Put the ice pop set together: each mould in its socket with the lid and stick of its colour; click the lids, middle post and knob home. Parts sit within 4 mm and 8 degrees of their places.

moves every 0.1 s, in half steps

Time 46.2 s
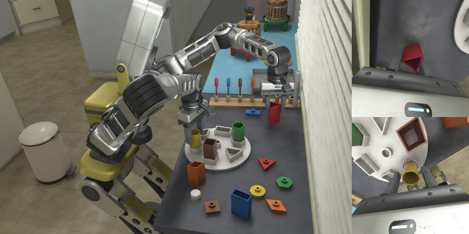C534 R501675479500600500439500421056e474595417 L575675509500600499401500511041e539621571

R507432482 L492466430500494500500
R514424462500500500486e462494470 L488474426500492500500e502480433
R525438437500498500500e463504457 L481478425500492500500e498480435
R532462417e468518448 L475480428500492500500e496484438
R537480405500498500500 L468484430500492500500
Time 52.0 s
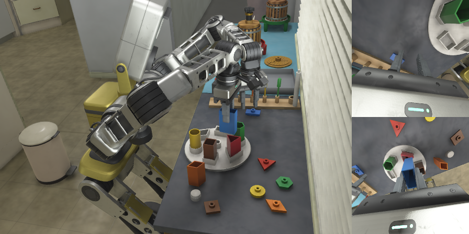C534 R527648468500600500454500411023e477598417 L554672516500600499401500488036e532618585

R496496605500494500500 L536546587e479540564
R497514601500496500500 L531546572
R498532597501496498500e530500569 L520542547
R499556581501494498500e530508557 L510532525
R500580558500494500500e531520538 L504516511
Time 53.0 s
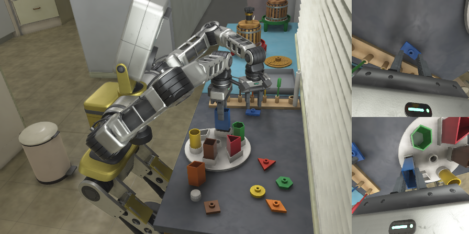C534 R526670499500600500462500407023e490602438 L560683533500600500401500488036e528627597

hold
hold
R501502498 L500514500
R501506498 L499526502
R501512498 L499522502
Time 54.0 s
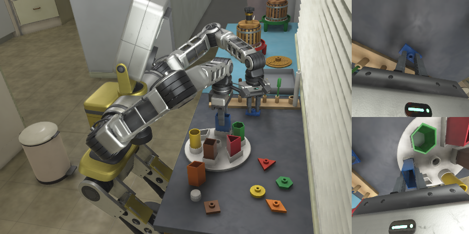C534 R527676499500600500462500408023e492604438 L560689533500600500401500488016e529629597

R500510500502502501500
R500504500
R500502500500500500500
hold
hold
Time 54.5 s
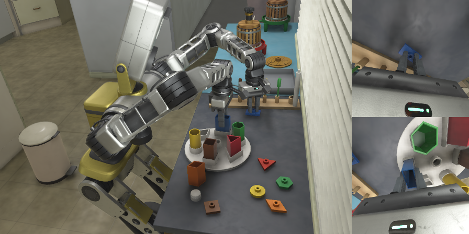C534 R527677499500600500461500408023e492605438 L560689533500600500401500487016e529629597

hold
R500502500500500500519
hold
hold
hold
R500488500 L500490500
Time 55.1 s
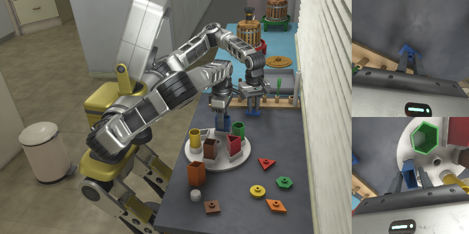C534 R527677499500600500461500408042e492605438 L560689533500600500401500487016e529629597

R500464500 L498472499
R497438492 L489454491500502500500
R488422477e470468479 L476444476
R477426453500498500505e460466460 L465444464500502500500
R465446430e456476435 L459446459500502500500
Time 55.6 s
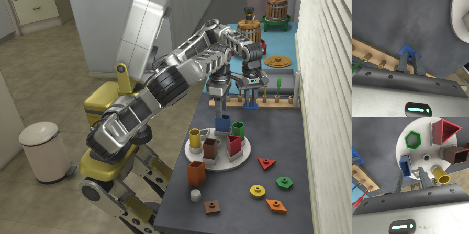C534 R524662494500600500462500408044e486599433 L556677528500600500401500489016e528624595

R458470414e452486421 L456454454500502500500
R457486407e449494416 L453458451500502500500
R455498405499498502500e446504416 L450460451
R454506407e443512419 L448464450499502502500
R455512408e441518422 L450468448e500462457
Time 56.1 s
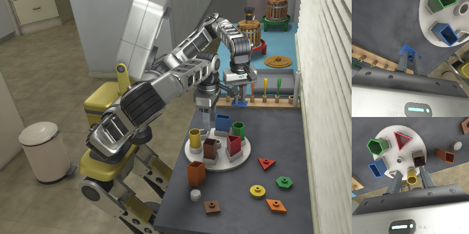C534 R512658469500600500463500407047e471598410 L543665515500600500400500490016e529615586

R457516407e438524422 L448472447502502501500
R457524409500498500500e437532426 L447476446
R457532412e434540432 L447484446500502500500
R465536427499498502500 L454496452
R477538451 L468510467499502502500
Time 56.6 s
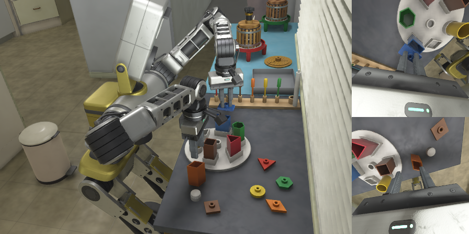C534 R502664447500600501464501407047e454608391 L530660502500600501400500492016e529606573

R488530474 L483516483499502502500
R495514490
hold
L500500500
hold
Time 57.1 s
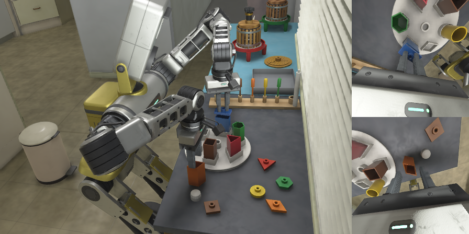C534 R499669442500600500464500407047e452611388 L527662499500600500400500493016e530606571

R500506500 L500504500
R503520500498500499500 L497512500500502500500
R503538500 L497516500
R500554500 L500514500
R500550500e510512495 L500514500
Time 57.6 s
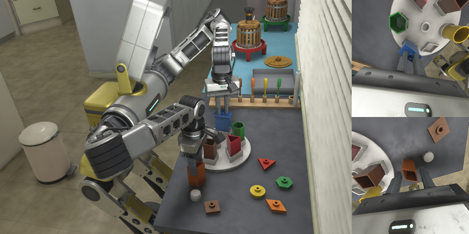C534 R500678442500600499464499407047e454613387 L526665499500600500400500494016e531607570

R500530500e504504498 L500516500
R500510500500500500477 L500518500
R500504500 L500528500
L500532503
L500530503
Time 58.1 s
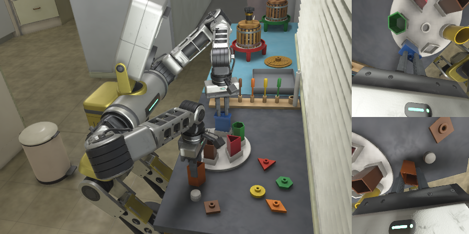C534 R500681442500600499464500407029e455614387 L526666499501600500400501494016e531607571

hold
hold
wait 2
R503478500 L500516503
R502450501500498500500 L500504503503500503520
R502422507500492500500 L500502503502500501500
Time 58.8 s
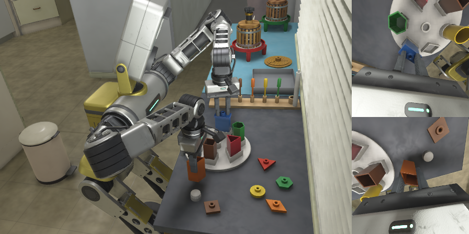C534 R500674442500600499465500406029e454613388 L526666499500600500400500494035e531608571

R503406515500488500500e490464518 L500498500
R505404531500486500500e502454531 L500476503500496500500e490486502
R506412548500484500500e518454540 L504452511500494500496e482480511
R509430569500484500500e533454550 L508440539500490500500e477486538
R513448583500484500500e543456561 L516440567500488500500e473500564
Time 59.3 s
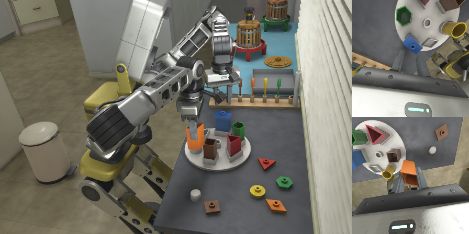C534 R501651455501600499479500402029e456601397 L528656504500600500401500488032e528605574

R515470595500484500500e550462567 L519452588500486500500e472514581
R514488600500484500500e553470570 L521468598500486500500e472526587
R516504601500484500500e556476573 L523484602500488500500e472538587
R516516601501486498500e555484574 L523494605500488500500e469548582
R515530598503486500500e552494574 L523502605503486500500e467554577
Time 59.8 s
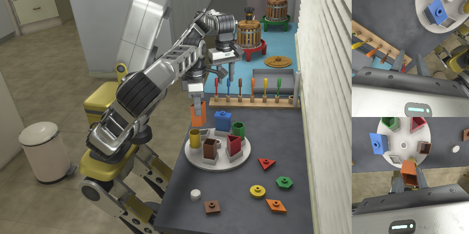C534 R505650482501600499494499400029e471594416 L533650531500600499403500476032e520613598

R515542590503484500500e550502570 L524508603503486500500e465558571
R512560571500484500500e548510558 L523518602500486500500
R508574552500484500500e543518542 L522526596500488500500
R503570527501486498500 L516534573503488500500
R500556506501488498500 L510534543503490500500
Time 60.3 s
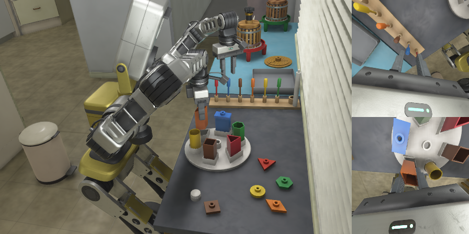C534 R508667497501600499508499400029e483597431 L538656555500600500407500464032e511630614

R500530497 L504522520
hold
R500500500
hold
L501502498
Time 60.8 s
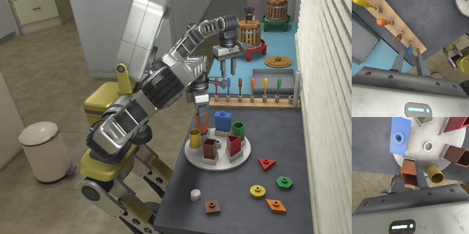C534 R508669496501600500509500400029e484598430 L539658557500600500407500463032e510633615

R501504498499498502500 L500514500500498500500
R501508498 L498528499
R503512500500500503500 L498540499
R500514500 L500542500
R500520500 L500532500
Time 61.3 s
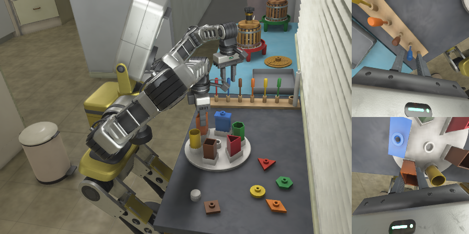C534 R508672496499600500510500401029e485599430 L539667556500600500407500462032e509637617

R500526500 L500516500500500500477
R500526500
R500520500 L500502500
R500510500
hold
hold
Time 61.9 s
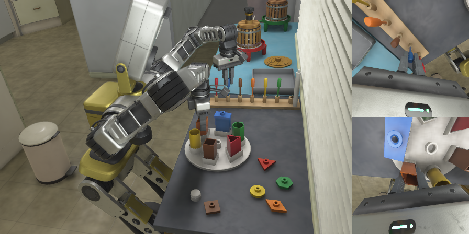C534 R508677496500600500510500401029e487601431 L539668556500600500407500462012e509637617

hold
hold
R500500500
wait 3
R500500500500500500519 L500484500
R500496500 L500464500
R500476500 L500444500
R503452497 L498430499
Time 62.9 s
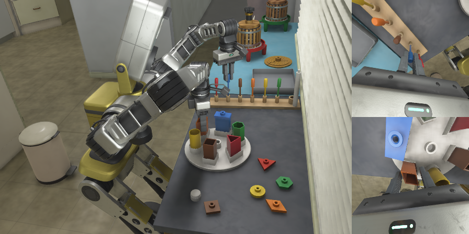C534 R508675496500600499510499401048e487601431 L539661556500600500407500462012e510635616

R516434485500502497500 L498428493
R532428467501504496488 L497432482e504446480
R550442445501506496500e478492465 L493444462e505438473
R563466430500508494500 L489456445e512440465
R570488423500508494500 L487468436
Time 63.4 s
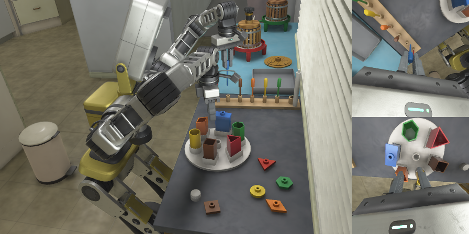C534 R518659485503600500506500400036e481599423 L537644549500600501407500462012e513621609

R572498420500508494500 L487474433498500499500
R574504421500506494500 L487478430
R573510423500506494500e502522473 L486482427
R571516421500508494500e504522477 L486486427
R571518421500508494500e507524480 L485488429
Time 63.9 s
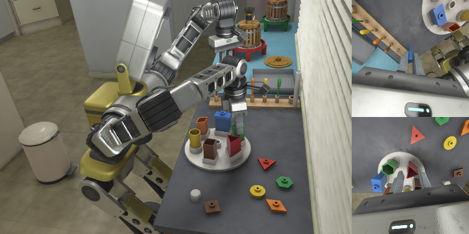C534 R538661464508600500499500400036e482605414 L533638530500600500407501462012e517608596

R571524424500506494500e512528484 L485490429
R570528426500506494500 L486492427
R570536426500508494500 L486496427e507466443
R569542427500508494500 L485500426e506468441
R562552432498508493500 L485506429e507476440
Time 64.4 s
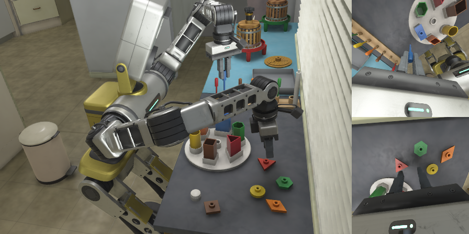C534 R555668445512599499493500400036e486614410 L530637512500600500407500462012e520598579

R554558441498508493500 L487512433e507484443
R538556459500506494500 L491520450
R521548479500504494500 L494522471
R509528492 L498516487
L498506496
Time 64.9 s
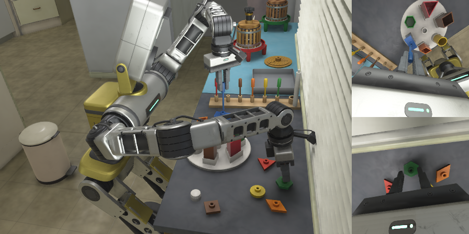C534 R566683433516599498487500401036e490622409 L527641498500600500407500462012e522596570

hold
hold
R500510500500502500500 L497502503
R498518499 L496506505497500500500
R497518500 L497512503
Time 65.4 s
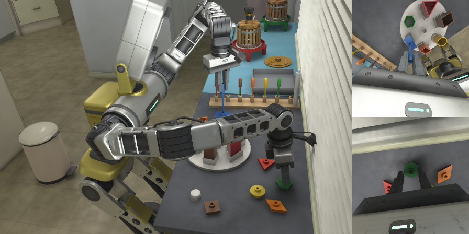C534 R566685433516599498486500401036e490623409 L527642499500600499407500462012e522597571

R500512500 L499520502
R500512500 L500540500
R500512500 L501558498e511512502
R500510500 L501568498e513514501
R500506500500500500473 L500568500e516516500
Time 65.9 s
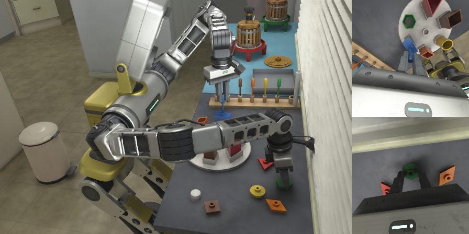C534 R566688433517599497486500401036e490624408 L527654499500600499407500462012e525600571

L499552502e513514501
L500528500
L500512500
hold
hold
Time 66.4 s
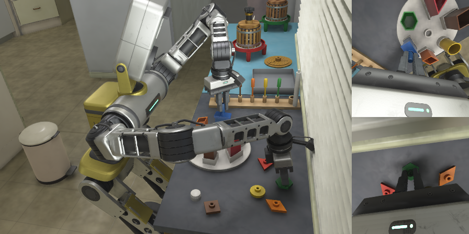C534 R566688433517599497486500401016e490624408 L527662499500600499407500462012e527602572

hold
hold
R499482502 L500500500500500500519
R496460505500502500500 L500496500
R491442516 L500476500
R484436531500502500500 L503452503500498500500
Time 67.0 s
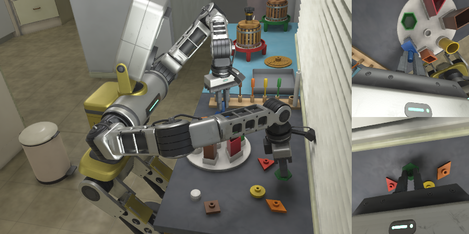C534 R564679436517599497485500401016e489621409 L527658499500600499407500462029e526601572

R476440546 L520434517500492500500
R471446554500502500500e488460516 L542430534500486500500e483492525
R467454559e489460519 L563448549500484500500e487502534
R466460563500502500500 L576472558502482501500e497514537
R466466566 L584488565502482501500e503522537
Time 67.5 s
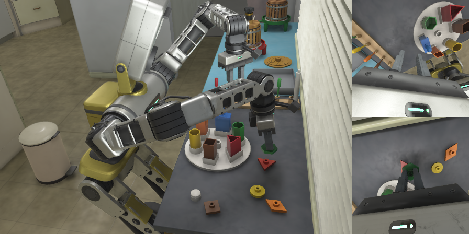C534 R556666451517598497484500401016e486611413 L542645510500600499414499450031e523601579

R465470568502502501500 L584496565501482498500e502524534
R462474568 L584502565501482498500e504524530
R464478569500502500500 L584508565501482498500e506524524
R464482569 L584514565500482500500e507524519
R462486571500502500500 L582516564500482500500e509522514
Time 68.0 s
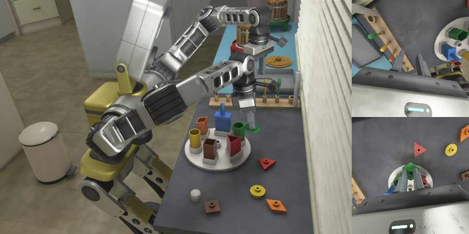C534 R546659470517598497482500402016e485604421 L564646528500600499423499436031e525608586

R462492571 L582520564501482498500e511520509
R464500569502502501500 L581524562501482498500e513520503
R473512553 L579532561501482498500e514522499
R484520531 L575536557501482498500e517522496
R493516515500500500500 L558538543500484500500e514520496
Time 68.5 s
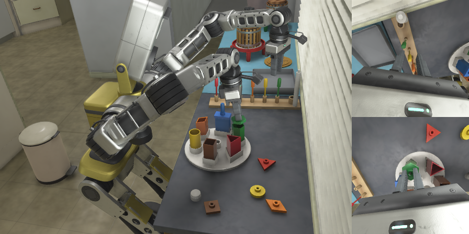C534 R539662484517599497481500402016e486601428 L585654545500600499435499424031e528614587

L536536526500486500500
L516522512
L506506502
hold
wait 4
L498500499
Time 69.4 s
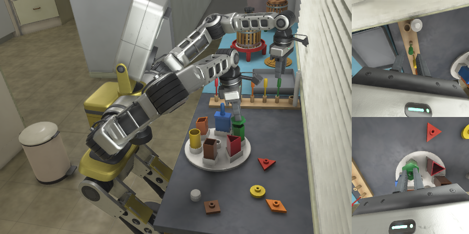C534 R538662484517599497481500402016e486601429 L588658547500600499439499421031e530616587

hold
hold
hold
R501506498500502500500 L498512499
R501512498500504500500 L497528497501500498500
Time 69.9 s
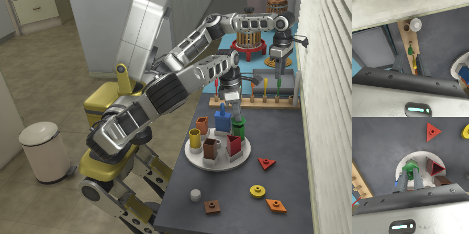C534 R539663484517599497480500402016e486601429 L588660547500600499439500421031e530616587

R501516498 L498540499
R500516500 L500542500
R500516500 L500532500
R500516500 L500516500500500500478
R498522499 L500506500
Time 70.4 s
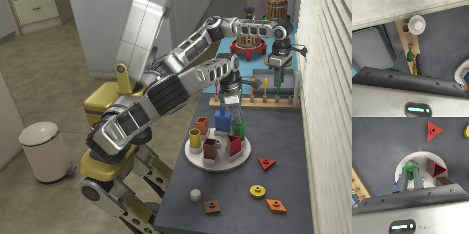C534 R539665484517598497479500402016e487602428 L588667546501600500439500421015e530620589

R498532499
R498534499
hold
L503502500502500501496
hold
hold
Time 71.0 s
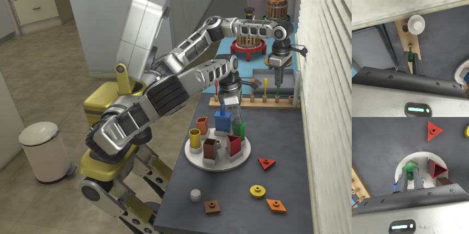C534 R539666484518598497479501402016e487602428 L588667546500600501439501421012e530620589

hold
R500516500 L503478500
R500504500499500504520 L503452500e495480490
R500500500 L501422498e493466481
R498496499 L497408495e493462475
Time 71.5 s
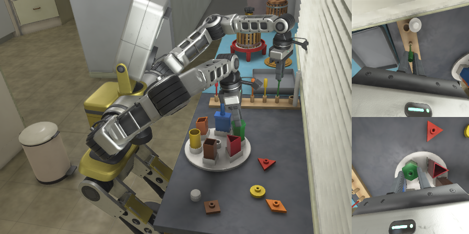C534 R539666484517599496479500402036e487602428 L588658546500600500439501421012e530616587

R498478496502502501500 L477416472e491464477
R501460490502508504500 L457436446e489468480
R503458463502512504500 L446454432498500499500e489470482
R505466433500516506500 L441468425e490474481
R507488413500516506500 L438476419e493474478
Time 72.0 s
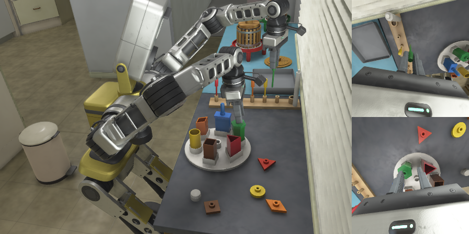C534 R539658476513599496471500404036e484601424 L577642533501600500439501421012e527607581

R508510409503516505500 L436480421e494474473
R509524410503516505500 L436482421e494476471
R508530412500516506500 L436486421e493478465
R508538414500516506500 L438490419e494478461
R507542416503516505500 L438492419e493476459
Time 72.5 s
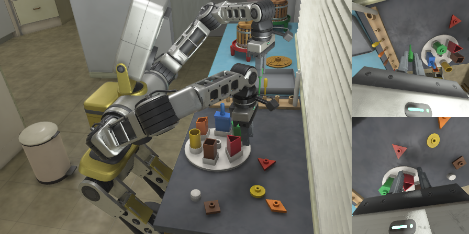C534 R541664452507600497457500410036e480606410 L560637511501600500439501421012e525600572

R508544417503516505500 L436494421497500500500e491476455
R507548419503516505500 L436498421e491480452
R507554424503516505500 L436504421e492482448
R508556430502518504500 L439510423e492484448
R504552450502516504500 L453520441e496492459
